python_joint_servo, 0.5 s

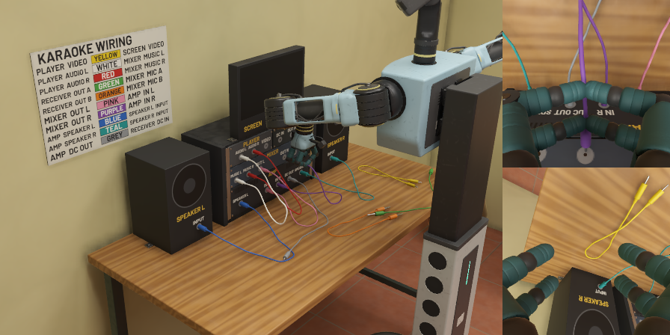R joints 61 120 -92 120 102 -45 -129, 291 -487 191, 26 15 -95, -50 87 0, 57, tips 19 -37 119, 19 37 119, -19 37 119, -19 -37 119. L joints 77 16 -100 86 75 -74 -17, 461 12 136, 5 0 -100, 1 100 0, 0, tips 19 5 109, 19 -6 109, -19 -7 108, -19 6 108. Torso joints 814. Base. Camera -711 1559 1015, 61 -67 -41, -74 -67 -1
right.servo_j([1.070, 2.100, -1.605, 2.088, 1.784, -0.785, -2.248])
right.gripper.move(0.057)
right.move_thumb(0.019, -0.037, 0.119)
right.move_index(0.019, 0.037, 0.119)
right.move_middle(-0.019, 0.037, 0.119)
right.move_ring(-0.019, -0.037, 0.119)
left.servo_j([1.344, 0.283, -1.746, 1.501, 1.312, -1.300, -0.302])
left.gripper.move(0.000)
left.move_thumb(0.019, 0.005, 0.109)
left.move_index(0.019, -0.006, 0.109)
left.move_middle(-0.019, -0.007, 0.108)
left.move_ring(-0.019, 0.006, 0.108)
torso.move(0.814)
base.move(0.000, 0.000, 0.000)

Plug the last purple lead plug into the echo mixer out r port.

right.move_index(0.019, 0.036, 0.118)
left.servo_j([1.342, 0.267, -1.747, 1.465, 1.311, -1.299, -0.329])
left.move_thumb(0.019, -0.001, 0.105)
left.move_index(0.019, 0.002, 0.103)
left.move_middle(-0.019, 0.001, 0.103)
left.move_ring(-0.019, -0.001, 0.103)
